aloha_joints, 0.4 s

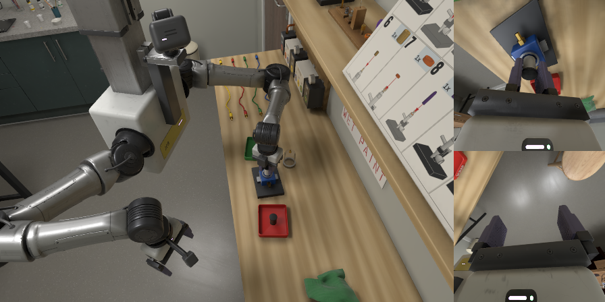R joints 39 116 -29 135 -67 76 41, 288 -429 241, 13 9 -99, -19 -98 -11, 94. L joints 81 20 -85 110 -97 94 164, 433 8 91, 0 0 -100, 97 -26 0, 26. Torso joints 369. Base. Camera 579 -699 978, -26 62 -74, 95 29 -9
[1.417, 0.347, -1.491, 1.919, -1.699, 1.645, 2.867, 0.27, 0.683, 2.018, -0.514, 2.358, -1.166, 1.321, 0.710, 1.00, 0.369, 0.000, 0.000, 0.000]

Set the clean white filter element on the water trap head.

[1.425, 0.348, -1.518, 1.917, -1.698, 1.619, 2.750, 0.00, 0.683, 2.018, -0.515, 2.358, -1.167, 1.320, 0.710, 1.00, 0.370, 0.000, 0.000, 0.000]
